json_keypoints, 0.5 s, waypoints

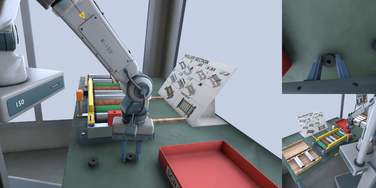R 554 -121 10, 0 1 -100, -99 -16 0, 29. Base. Camera 601 -544 367, -7 94 -34, 99 11 9
{"arm": {"points": [553.5, -122.3, 130.2, 577.8, -117.3, 10.3, 529.9, -125.0, 10.1]}, "base": [0.0, 0.0, 0.000]}

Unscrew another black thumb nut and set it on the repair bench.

{"arm": {"points": [553.7, -122.3, 129.1, 586.8, -115.7, 9.2, 521.2, -126.5, 9.0]}}
